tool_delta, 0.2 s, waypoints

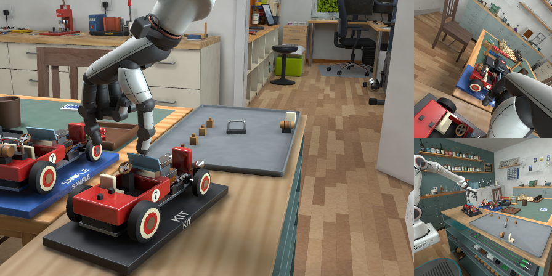R -153 244 766, 0 100 1, -89 0 45, 51, tips 21 17 177, 21 116 178, 9 62 105, -14 57 94, -30 55 85. Base. Camera 1137, 0 30 95, 100 -1 0

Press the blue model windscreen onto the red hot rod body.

R499501511499500500501t500500500i500500500m500500500r500500499l500500500
